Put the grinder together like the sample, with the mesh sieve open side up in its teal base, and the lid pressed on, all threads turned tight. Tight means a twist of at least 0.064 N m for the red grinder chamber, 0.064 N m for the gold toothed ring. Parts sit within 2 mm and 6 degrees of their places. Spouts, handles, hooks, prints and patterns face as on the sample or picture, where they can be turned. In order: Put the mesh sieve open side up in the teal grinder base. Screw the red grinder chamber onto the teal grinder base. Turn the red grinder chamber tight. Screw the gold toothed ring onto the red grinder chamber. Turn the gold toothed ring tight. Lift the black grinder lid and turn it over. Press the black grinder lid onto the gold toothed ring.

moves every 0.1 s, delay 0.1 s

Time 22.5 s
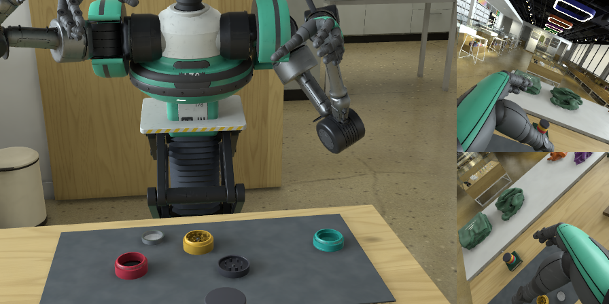C522 R445533505569553451432523430096t515488623i521606624m504606625r487607622l472604602e364553565 L531553509434537435442530576096t515512623i521394624m504394625r487393622l472396602e569619592

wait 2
Li501500500r500511501l500502501
Li502500500m501500500r500542494l502524507
Lm502500500r502563467l506554496
Lr503549448l507560468
Li501500500l504536455
Ll501509466
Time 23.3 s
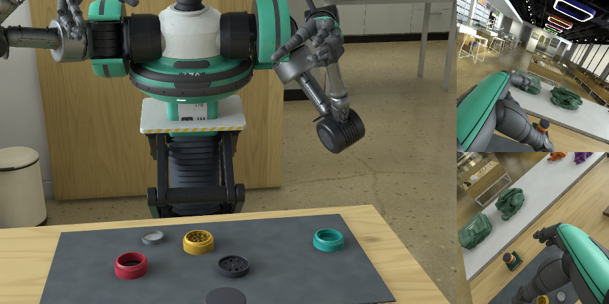C522 R445533505569553451432523430096t515488623i521606624m504606625r487607622l472604602e364553565 L531553509434537435442530576096t515512623i523394624m506394625r489458589l477452596e569619592

Ll500499487
Lr500499495l501500495
Ll501500497
Ri501500500r500489501l500498501 Lr500500498
Ri502500500m501500500r500458494l502476507 Lr500500499
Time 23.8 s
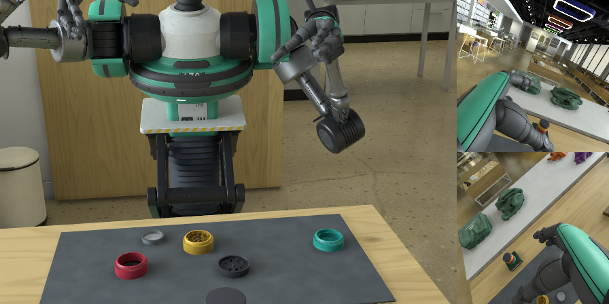C522 R445533505569553451432523430096t515488623i521606624m504606625r487607622l472604602e364553565 L531553509434537435442530576096t515512623i524395624m506394625r490460567l479462561e569619592

Rm502500500r502437467l506446496
Rm502500500r503452448l507440467
Ri501500500l505464455
Rr501497481l501491466
Rl500501485
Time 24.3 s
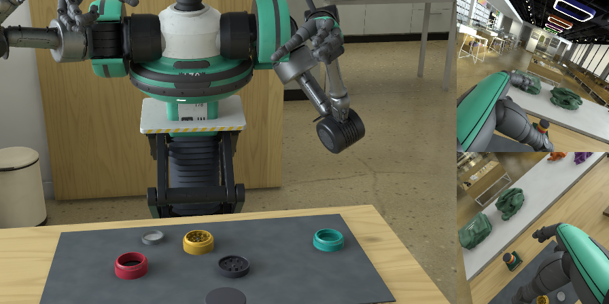C522 R445533505569553451432523430096t515488623i523605624m506606625r490540574l479537575e364553565 L531553509434537435442530576096t515512623i524395624m506394625r490460566l479461560e569619592

Rr500500498l500501496 Li500502501
Rr500501496l500501498 L497501500501500497500t500494501i500509501m500506500
L493504500503501494500t500489501i500514501m500512500
Rr500500498 L484510500504502489500t500489501i500512500m500512500
L474517500506503486500t500488500i500503500m500512500
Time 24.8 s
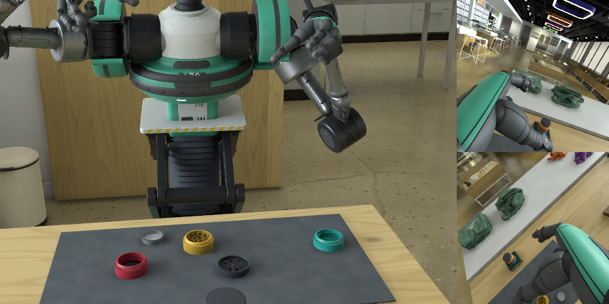C522 R445533505569553451432523430096t515488623i524605624m506606625r490540567l478539560e364553565 L530554509435541436444531577088t515506624i524405626m506400625r490460566l479461560e570618591

L465524499507504484500t500495500i500504500m500505500
L459529499507504484500t500495500m500505500
L456533499507504485500t500495500i500502500m500502500l500499499
L455534499507505485500t500488500i500504500m500505499r500499498l500500498
L456534499508505485500t500498500i500501500m500502500r500499500l500499500
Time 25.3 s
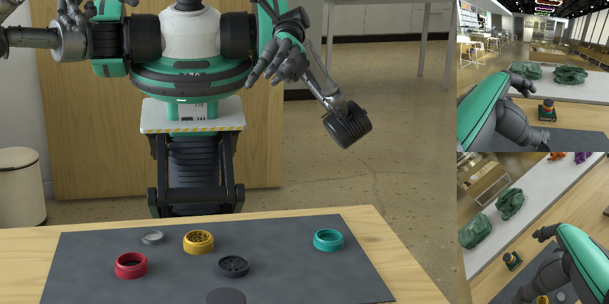C522 R445533505569553450432523430096t515488623i524605624m506606625r490540566l478539560e364553565 L513568509445564446457535583067t515494624i524412626m506412625r490460566l479461560e572614586

L456534499508506485500t500503500m501499500r500500501l500500501
L456534499508506485500
L456535499508506485500m500499500
L457536499508506486500
L457537498509506486500
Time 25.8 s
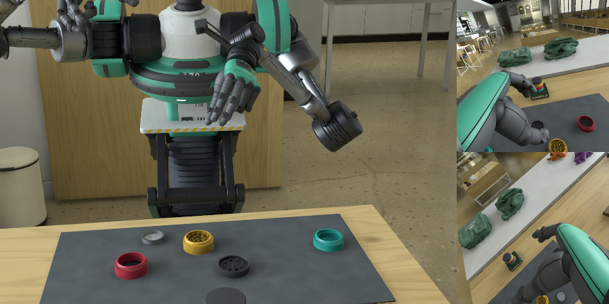C522 R445533505569553450432523430096t515488623i524605624m506606625r490540566l478539560e364553565 L491586509461583461475531592065t515493624i524413626m507413625r490460566l479461560e562611574

L458538498509507486500
L459539498509507486500e472496484
L461541499510507487500e472496487
L463542498510507487500e471497489
L468541498510507488500e473498492
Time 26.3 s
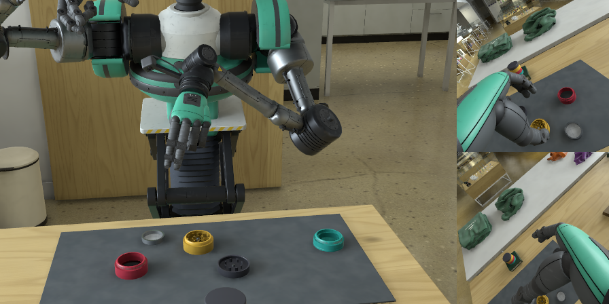C522 R445533505569553450432523430096t515488623i524605624m506606625r490540566l478539560e364553565 L470607508479596479492520598065t515493624i524413626m506413625r490460566l479461560e548610566

L474539498510507488500
L483532499510506489500
L491522499508505491500
L497511500505504494500
L500504500
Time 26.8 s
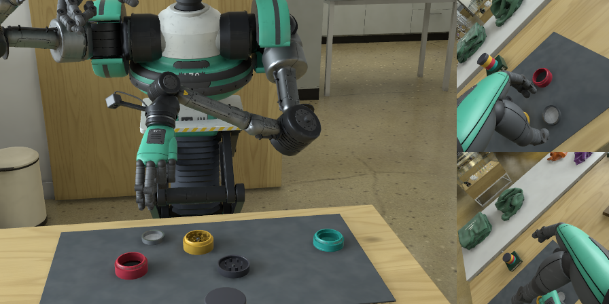C522 R445533505569553450432523430096t515488623i524605624m506606625r490540566l478539560e364553565 L459625508498600498506502600065t515493624i524413626m506413625r490460566l479461560e536609562

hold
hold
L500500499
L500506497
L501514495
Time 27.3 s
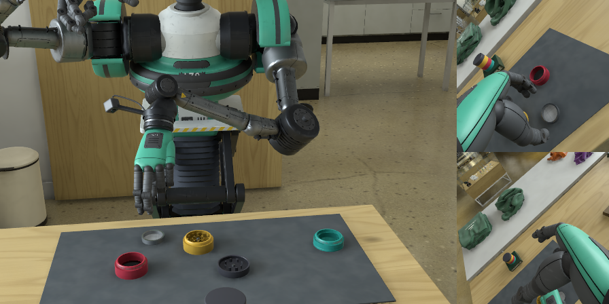C522 R445533505569553451432523430096t515488623i524605624m506606625r490540566l478539560e364553565 L459627508500600500508500600065t515493624i524413626m506413625r490460566l479461560e536608562

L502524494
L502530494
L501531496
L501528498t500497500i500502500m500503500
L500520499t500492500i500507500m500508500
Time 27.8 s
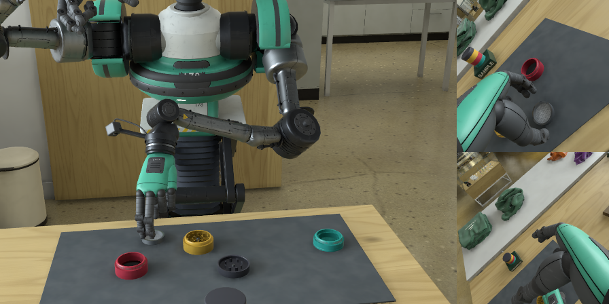C522 R445533505569553451432523430096t515488623i524605624m506606625r490540566l478539560e364553565 L460640505500600500508500600065t515493624i524413626m506413625r490460566l479461560e537612565

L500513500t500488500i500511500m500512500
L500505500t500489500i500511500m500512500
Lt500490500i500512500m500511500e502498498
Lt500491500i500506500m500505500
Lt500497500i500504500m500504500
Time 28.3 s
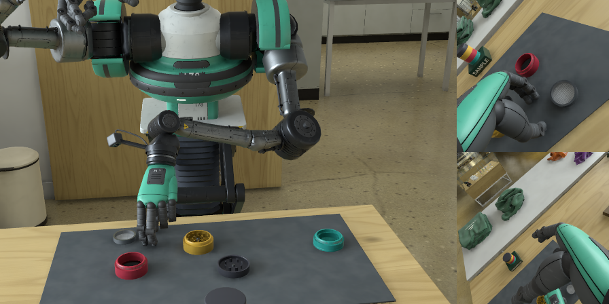C522 R445533505569553450432523430096t515488623i524605624m506606625r490540566l478539560e364553565 L460644505500600500508500600036t515480625i524429626m506429625r490460566l479461560e538613566

Lt500496500
L500500500t500497499i500503499
L497495500t500500499i500499500m500497500
L492489501t500509500i500489500m500489500
L477482502t500516500i500482500m500483500
L462481504501501500500t500515500i500484500m500485500
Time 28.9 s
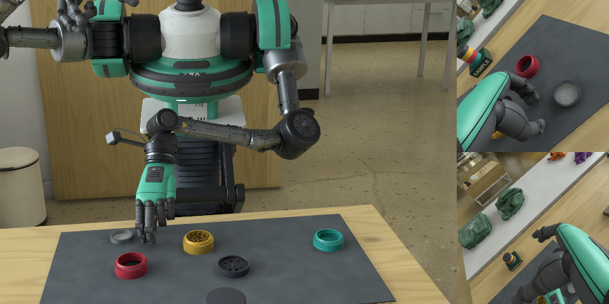C522 R445533505569553451432523430096t515488623i524605624m506606625r490540566l478539560e364553565 L459642505500600499508500600036t515479624i524428626m506427625r490460566l479461560e537613565

L462488504t500509500e469487489
L474500503i500497500e484487490
L489505501e496491494
hold
R501499501
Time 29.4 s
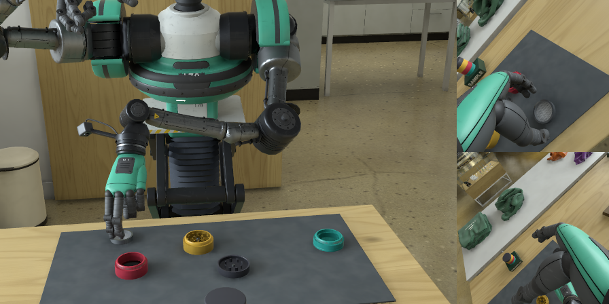C522 R445533505569553451432523430096t515488623i524605624m506606625r490540566l478539560e364553565 L444639506501600500508499600066t515494624i524413626m506413625r490460566l479461560e525607561

hold
hold
L499502500
L499506499e502497498
L498510499e503496497
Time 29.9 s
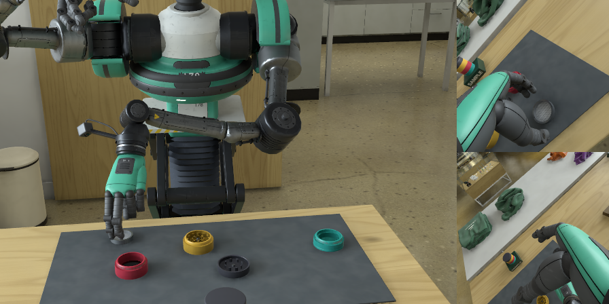C522 R445533505569553451432523430096t515488623i524605624m506606625r490540566l478539560e364553565 L444639506500600500508500600066t515494624i524413626m506413625r490460566l479461560e526607561

L499512499t500498500i500501500m500502500e503496497
L499511500t500492500i500507500m500507500e502499499
L500506500t500488500i500511500m500512500
L500503500t500489500i500511500m500512500
Lt500490500i500512500m500512500
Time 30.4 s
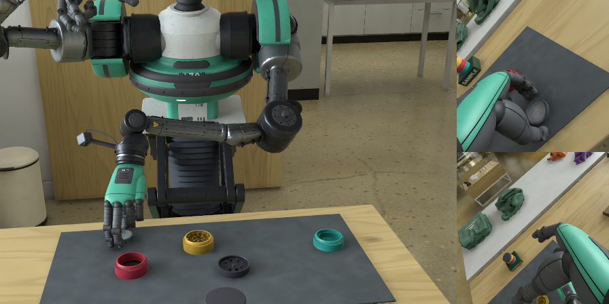C522 R445533505569553451432523430096t515488623i524605624m506606625r490540566l478539560e364553565 L444644506500600500508500600052t515487625i524419626m506420625r490460566l479461560e526606560

Lt500491500i500506500m500505500
Lt500501500m500501500
Lt501496499m500503499r500500499l500500499
L502497500t501490498i499505499m500506498r500500497l500500497
L505492500t501485497i499506498m500507497l501500497
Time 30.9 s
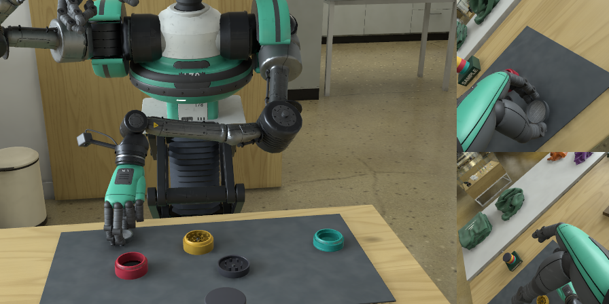C522 R445533505569553451432523430096t515488623i524605624m506606625r490540566l478539560e364553565 L444644506500600501508499600040t515483625i524428626m506427626r490460566l479461559e526606560

L516486499i499506498r500500497
L528484498t501484497i499508498m500509498r500500497l501499497
L540484497r500500497
L547486497r500500497l500500498e541498503
L551489496500499500500r500500497l500500498e545497506
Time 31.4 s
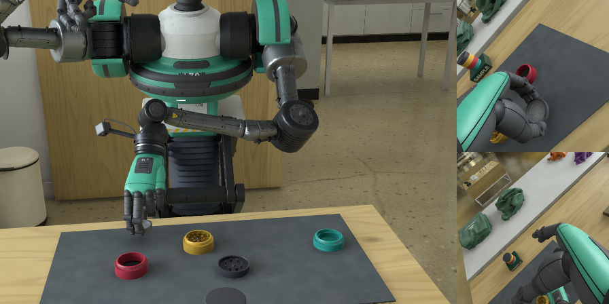C522 R445533505569553451432523430096t515488623i524605624m506606625r490540566l478539560e364553565 L457638505500600500508500600038t515482624i524429625m506428625r491460561l479460555e535606560

L552491496e544496509
L552492496e543497512
L552493497t500485497r499499498l500499498e542496514
L552495497e541494516
L553495496
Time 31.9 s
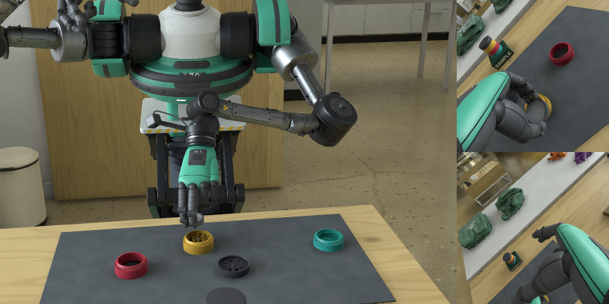C522 R445533505569553451432523430096t515488623i524605624m506606625r490540566l478539560e364553565 L483633504500600500508500600038t515482624i524429625m506428626r490459557l479459552e558604565

L553496496r500498499l500499499
L552497496
L552498496
L553499496501499499500
L553499496e531484525
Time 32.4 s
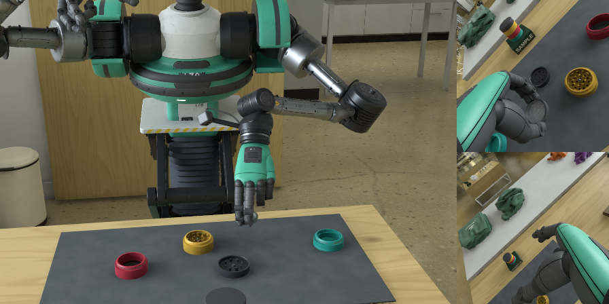C522 R445533505569553451432523430096t515488623i524605624m506606625r490540566l478539560e364553565 L510632502500600500507500600038t515482624i524429625m506428625r490458556l478458551e577600577

L552500496e529482525
L552501496
L552503496
L548505496
L542508497
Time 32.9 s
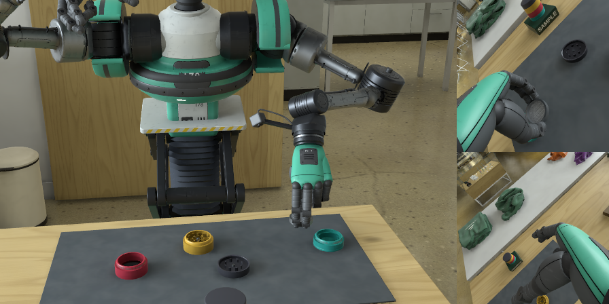C522 R445533505569553451432523430096t515488623i524605624m506606625r490540566l478539560e364553565 L537632500500600500507500600038t515482624i524429625m506428625r490458556l478458551e591592590

L530508498
L518508499
L507505499
hold
hold
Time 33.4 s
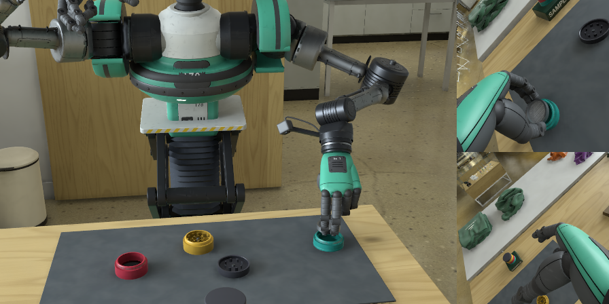C522 R445533505569553451432523430096t515488623i524605624m506606625r490540566l478539560e364553565 L548636499500600500507500600038t514482624i524429625m506428625r490458556l478458551e595589596

L500500501
hold
L500502500
L500504499
L500506499500500499500
L500507500
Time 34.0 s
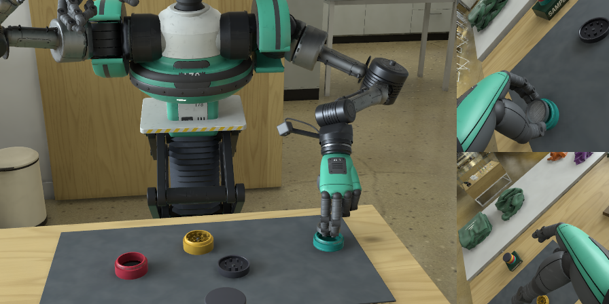C522 R445533505569553451432523430096t515488623i524605624m506606625r490540566l478539560e364553565 L548637499500600500507500600038t514482624i524429625m506428625r490458556l478458551e595589596

L500506500499500499500
L500504500499500499500
hold
L500501500t502484497i500506499
hold
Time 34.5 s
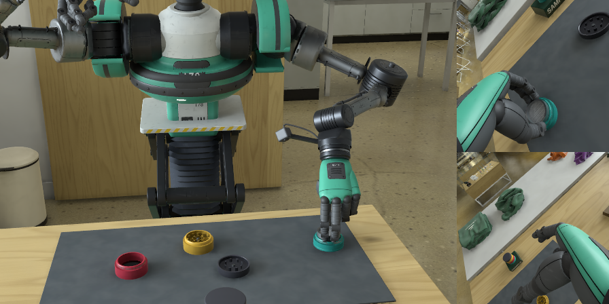C522 R445533505569553451432523430096t515488623i524605624m506606625r490540566l478539560e364553565 L548639499502600499507501600038t514482624i524429625m506428625r490458556l478458551e594590596

hold
L500502500t501487498m500507498
Lt500495499i500502499m500503499
Lt499500500i500499500m500499500
L500502501t500501500
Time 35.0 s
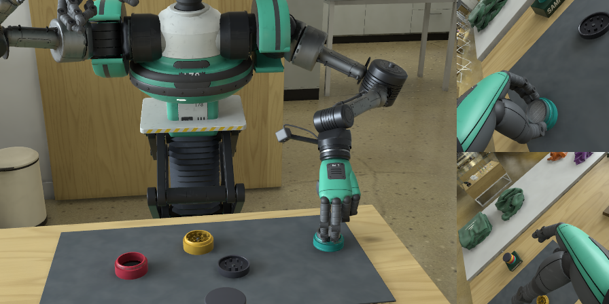C522 R445533505569553451432523430096t515488623i524605624m506606625r490540566l478539560e364553565 L548639499502600499507501600039t515483624i524429625m506429625r490458556l478458551e594590596

Lt500501500i500498500m500498500
Lt500502500i500497500m500497501
Lt500504500i500495500m500494501
Li500494500m500490501r500502503l500501501
Lt500501500r500502506l501502505
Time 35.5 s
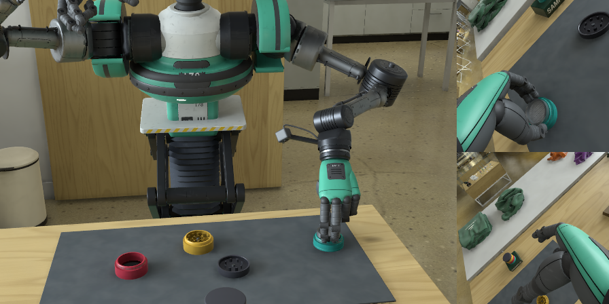C522 R445533505569553451432523430096t515488623i524605624m506606625r490540566l478539560e364553565 L548639499502600499507501600045t515486624i524425625m506426625r490458556l478458551e594590596

Li499497500m500497500l500501504
Ll501501505
L500497500t500505500i500493500m500495500r500500502l500501504
L500494500t500511500i500488500m500490500r500500502l501501504
L497492499500499500500t500512500i500487500m500488500r500500502l500500502
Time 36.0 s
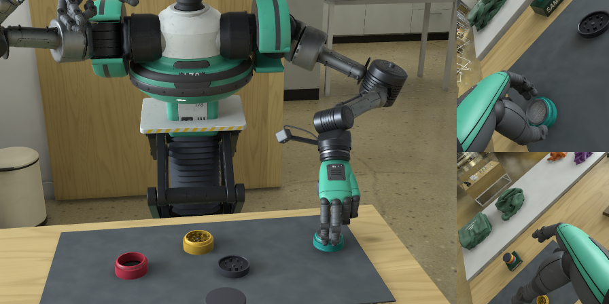C522 R445533505569553451432523430096t515488623i524605624m506606625r490540566l478539560e364553565 L548640499502600499507501600055t515488624i524418625m506417625r490460562l479461557e594590596

L493492498500498500500r500500502
L482492496500497500500t500504500r500500502
L470492494500497500500
L459493492500497500500
L452494490500496500500e475513468
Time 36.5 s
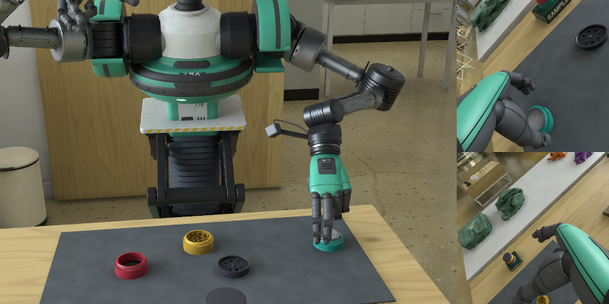C522 R446533505569553450432523430096t515488623i524605624m506606625r490540566l478539560e364553565 L541636497502600500503500600080t515501624i524406625m506406625r490460566l478461559e591592591

L449495489500496500500
L448495489500496500500
L448496489500496500500
L448496489499496501500
L448497489499497501500
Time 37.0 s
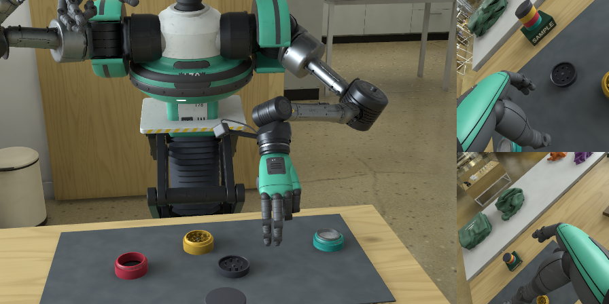C522 R445533505569553450432523430096t515488623i524605624m506606625r490540566l478539560e364553565 L516634492502600500496500600080t515501624i524406625m506406625r490460566l478461559e576599575

L448497489499497500500
L448497489500496500500e456499474
L447498489500496500500e455496477
L448499489499496501500e454495480
L448499489499496501500
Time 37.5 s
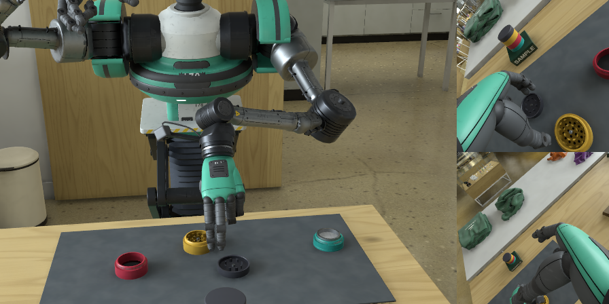C522 R445533505569553450432523430096t515488623i524605624m506606625r490540566l478539560e364553565 L489633485501600500490500599080t515501624i524406625m506406625r490460566l478461559e554600561

L448500489
L448500489500497500500
L451502490500496500500e452483491
L456504492499496501500e459477491
L469504493499497501500e471479494
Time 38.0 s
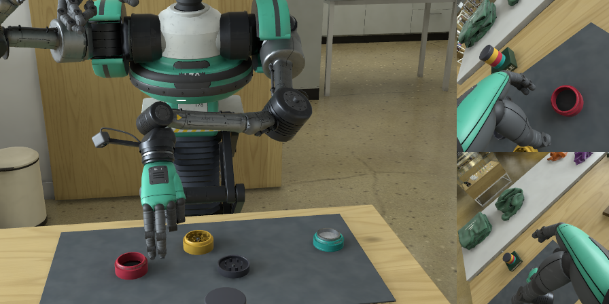C522 R445533505569553450432523430096t515488623i524605624m506606625r490540566l478539560e364553565 L463633480501600501484499599080t515501624i524406625m506406625r490460566l478461559e528595554

L481505496499497501500e480487498
L491503498e490494499
hold
hold
L501500500
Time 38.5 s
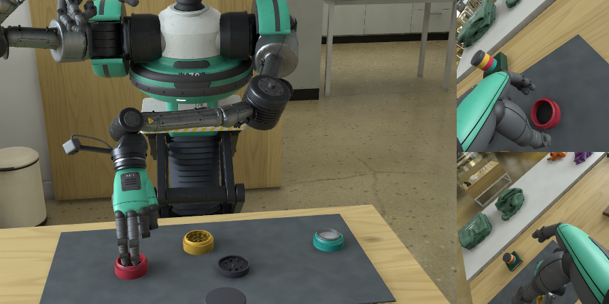C522 R445533505569553451432523430096t515488623i524605624m506606625r490540566l478539560e364553565 L453635478500600500479500598080t515501624i524406625m506406625r490460566l478461559e518589552

hold
L500504500
L500509499e499499500
L501516499e500498499
L501518498t500499500i500503500m500501500e500497499
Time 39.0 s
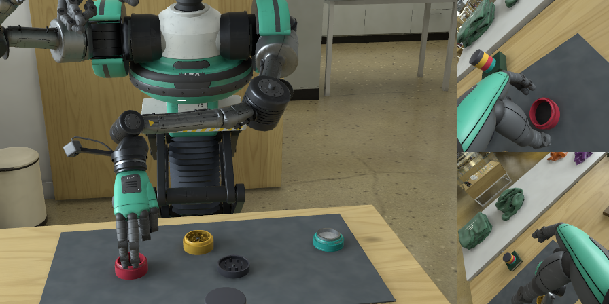C522 R445533505569553451432523430096t515488623i524605624m506606625r490540566l478539560e364553565 L453637477500600500479500598080t515501624i524406625m506406625r490460566l478461559e518589552

L501517499t500494500i500508500m500507500e499498499
L500510500t500488500i500513500m500512500e499497499
L500505500t500488500i500513500m500512500e500498499
L501502500t500489500i500512500m500512500
Lt500496500i500505500m500505500
